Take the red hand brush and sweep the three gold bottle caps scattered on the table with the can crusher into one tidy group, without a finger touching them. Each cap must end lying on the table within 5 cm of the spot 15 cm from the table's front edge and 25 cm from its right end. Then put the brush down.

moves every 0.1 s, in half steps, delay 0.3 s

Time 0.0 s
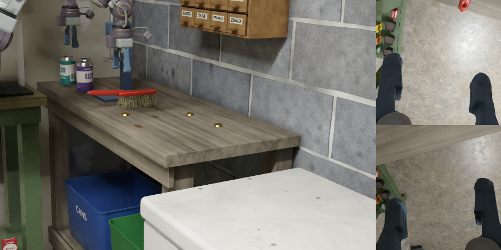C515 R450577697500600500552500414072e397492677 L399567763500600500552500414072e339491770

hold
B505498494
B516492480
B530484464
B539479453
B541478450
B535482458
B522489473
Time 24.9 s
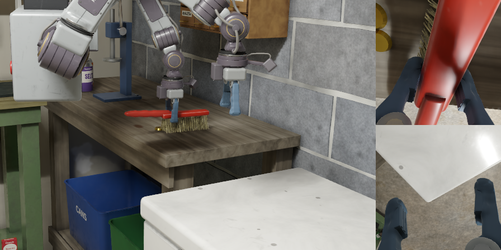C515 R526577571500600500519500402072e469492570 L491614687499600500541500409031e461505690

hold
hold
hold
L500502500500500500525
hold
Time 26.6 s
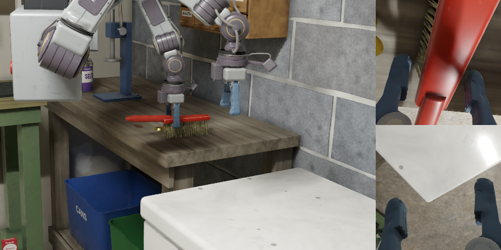C515 R526577571500600500519500402072e469492570 L491615686500600499541500409062e461505690

L500414500500500500505
L501430502
L500454500
L498474501
hold
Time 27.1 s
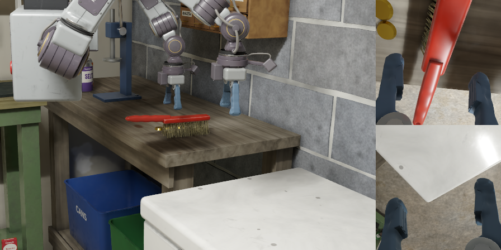C515 R526577571500600500519500402072e469492570 L491599686500600499541499409072e450495689

L500496500
hold
hold
hold
hold
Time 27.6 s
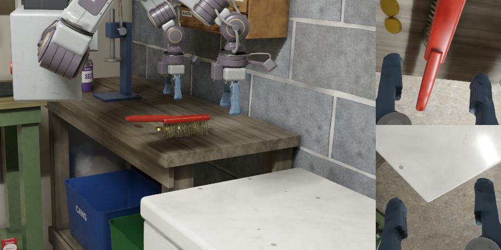C515 R526577571500600500519500402072e469492570 L491594686500600499541499409072e448493689

hold
hold
hold
hold
hold
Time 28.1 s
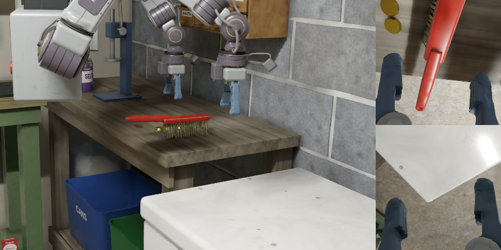C515 R526577571500600500519500402072e469492570 L491594686500600499541500409072e448493689

hold
hold
hold
hold
hold
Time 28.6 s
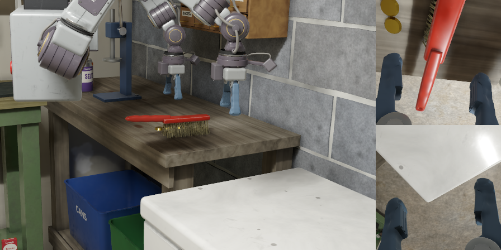C515 R526577571500600500519500402072e469492570 L491594686500600499541500409072e448493689

done
